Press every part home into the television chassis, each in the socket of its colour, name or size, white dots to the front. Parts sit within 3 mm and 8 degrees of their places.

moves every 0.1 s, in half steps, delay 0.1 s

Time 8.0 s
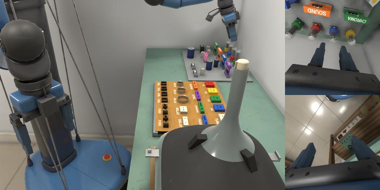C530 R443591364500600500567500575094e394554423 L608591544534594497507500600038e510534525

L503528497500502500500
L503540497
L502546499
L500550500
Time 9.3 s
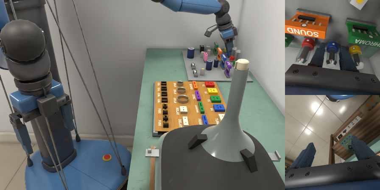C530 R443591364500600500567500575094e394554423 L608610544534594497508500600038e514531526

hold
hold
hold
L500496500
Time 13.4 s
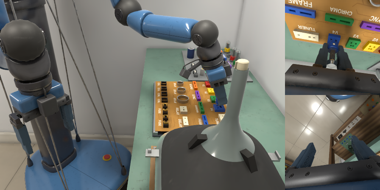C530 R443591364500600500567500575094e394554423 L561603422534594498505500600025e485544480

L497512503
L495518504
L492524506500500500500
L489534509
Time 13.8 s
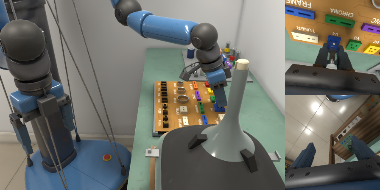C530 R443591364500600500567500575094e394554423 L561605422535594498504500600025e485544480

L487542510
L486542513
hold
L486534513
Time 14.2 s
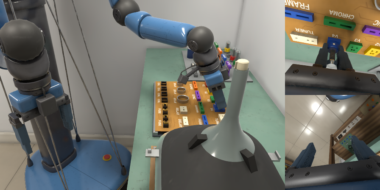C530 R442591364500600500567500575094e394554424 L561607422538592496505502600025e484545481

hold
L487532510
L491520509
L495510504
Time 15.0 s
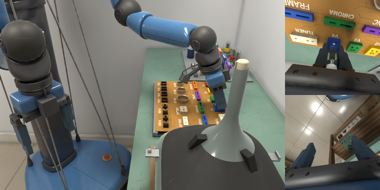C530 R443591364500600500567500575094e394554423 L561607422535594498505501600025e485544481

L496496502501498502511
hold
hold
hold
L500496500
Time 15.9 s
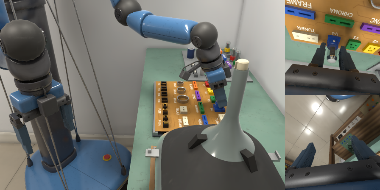C530 R443591364500600500567500575094e394554423 L561603422534594498504500600036e485544480

L503430505
L506440513
L518456534501502502500
L532472560501506502503
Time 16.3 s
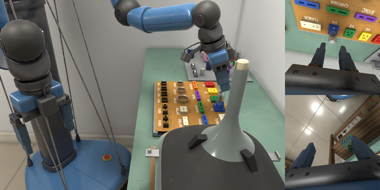C530 R443591364500600500567500575094e394554423 L561589424534594498504500600036e485544481

L541484580499510503500
L544490592500510504500
L546494596503510505500
L546496596502512504500
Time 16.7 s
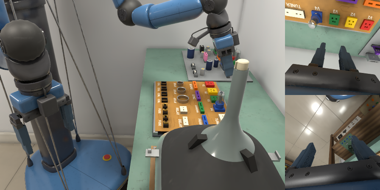C530 R443591364500600500567500575094e394554423 L570584440532595496511501599037e487545488

L545498594502512504500
L546500596502512504500
L548500595503512505500
L548502595503512505500
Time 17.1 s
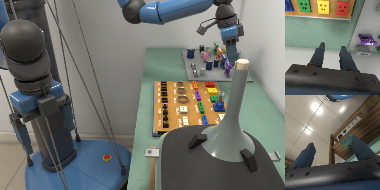C530 R443591364500600501567500575094e394554423 L580584461528596494520500598039e492545495

L546502596502512504500
L546502595502512504500
L545504594502512504500
L545506594502512504500
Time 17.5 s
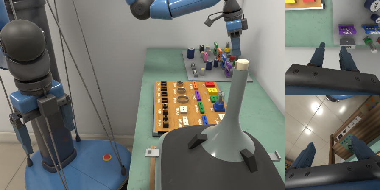C530 R443591364500600500567500575094e394554423 L589584479524597493528500596039e499543502

L546510596503512505500
L545512594502512504500
L541514585502510504500
L533518573503506503500
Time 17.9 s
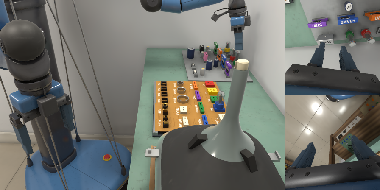C530 R443591364500600500567500575094e394554423 L601587503520598491538501592039e509537509

L523520549503504501500
L512520525
L504510509
L501502502
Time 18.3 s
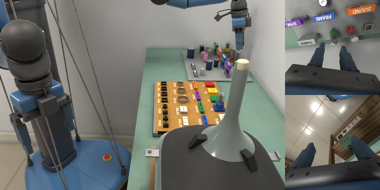C530 R443591364500600500567500575094e394554424 L606591514518598491542500591039e516532514

hold
hold
L502512499500494500500
L502528499500490500500
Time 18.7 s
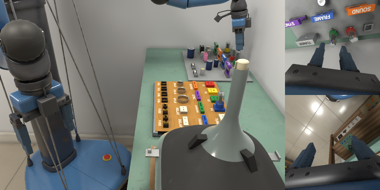C530 R443591364500600500567500575094e394554423 L606592514518598492542500591039e516532514

L499540498
L500546500
L500550500
L498550501
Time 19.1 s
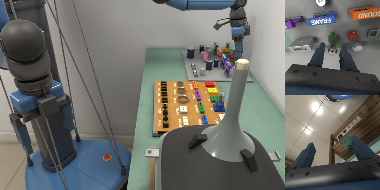C530 R443591364500600500567500575094e394554423 L606600514518598493538500593039e517531514

L498542501
L500532500
L500516500
hold
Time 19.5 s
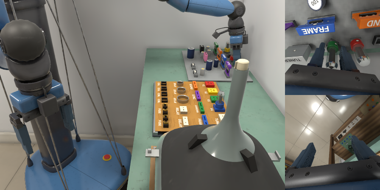C530 R443591364500600500567500575094e394554423 L606610514518598493538500593039e519528514

L500500500
L500500500500500500460
hold
hold
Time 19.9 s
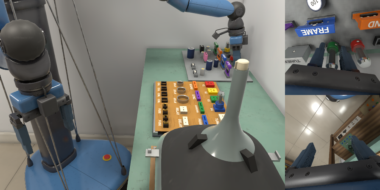C530 R443591364500600500567500575094e394554423 L606610514518598493538500593039e520528514

hold
hold
hold
L500494500
L498484501
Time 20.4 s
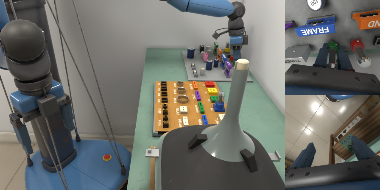C530 R443591364500600500567500575094e394554423 L606610514518598493538500593026e520528514

L496468495500498500500
L492452488
L484444470500494500500
L468448444500488500500
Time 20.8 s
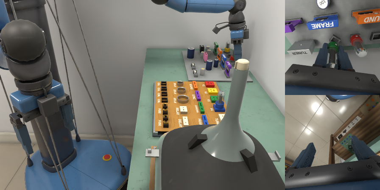C530 R443591364500600500567500575094e394554423 L605602512519598493536500593026e516531513

L457458425500482500500
L452472414498478501500
L450484411498476501500
L449492409500476500500
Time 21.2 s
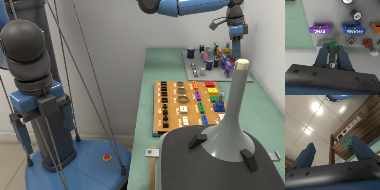C530 R443591364500600500567500575094e394554423 L597594498520598495525500597026e506539507

L448498410500474500500
L448502410498472501500
L449504409498474501500
L448506411500474500500
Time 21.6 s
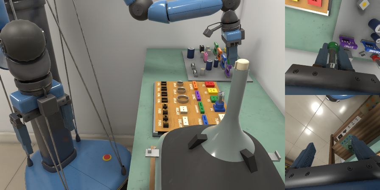C530 R443591364500600500567500575094e394554423 L584593476520598499502500600026e497544499

L448508411500474500500
L448510411498474501500
L448512411498474501500
L448514411498476501500
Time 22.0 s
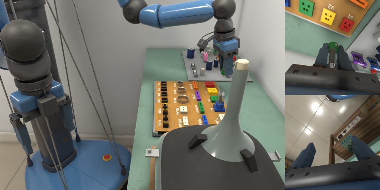C530 R443591364500600500567500575094e394554423 L573595456520598503482500598026e491545492

L453518416500480500500
L460524426500482500500
L471526447498488501500
L483526473498494501500
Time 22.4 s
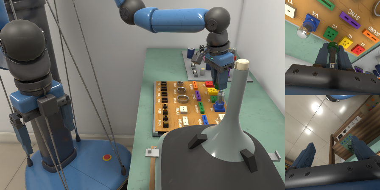C530 R443591364500600500567500575094e394554423 L563600439519598507468500595026e489544485

L493520490
hold
hold
hold
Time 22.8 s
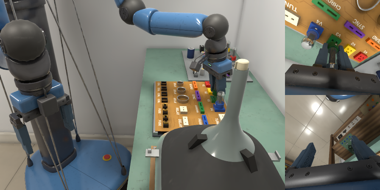C530 R443591364500600500567500575094e394554423 L562603436519598507466500594026e489543483

hold
L499504503500498500500
L499508503
L498510501501498502500
L498512501
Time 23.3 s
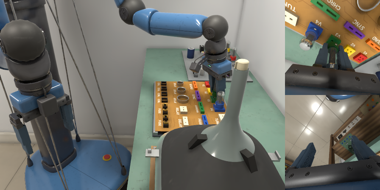C530 R443591364500600500567500575094e394554423 L562605437518598507465500594026e489544483

L498516501
L495526504
L492536506
L490544507
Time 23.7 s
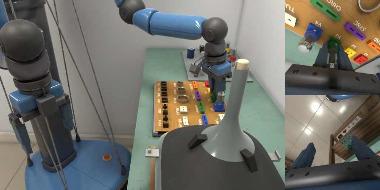C530 R442591364500600500567500575094e394554423 L562606437519598506465501594026e489543483

L490542507502498504500
hold
hold
L494520505
L497508503
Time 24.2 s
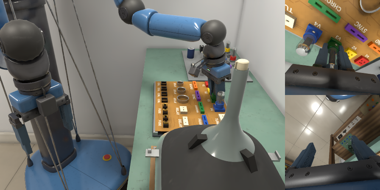C530 R442591364500600500567500575094e394554424 L562608437520598506465501594026e489543483

L496502502
L498496501
hold
hold
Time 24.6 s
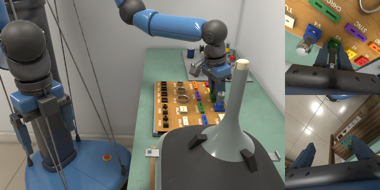C530 R443591364500600500567500575094e394554423 L562608437519598507465500594026e489544483

L498496501501498502511
hold
hold
L498496501500500500500
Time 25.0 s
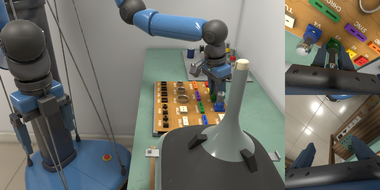C530 R443591364500600500567500575094e394554423 L562608437518598507465500594031e489543483

hold
L500500500
L500494500
L500480500
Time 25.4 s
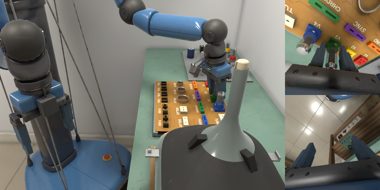C530 R443591364500600500567500575094e394554423 L561607437518598507465500594037e489543483

L500458500
L500436500
L499428503
L502432508
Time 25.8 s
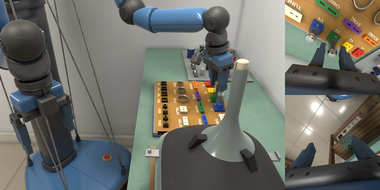C530 R443591364500600500567500575094e394554423 L562596437519598507465500594037e489543483

L510446526500498500500
L522462552502498499500
L531476576502496499503
L536482593501496497500
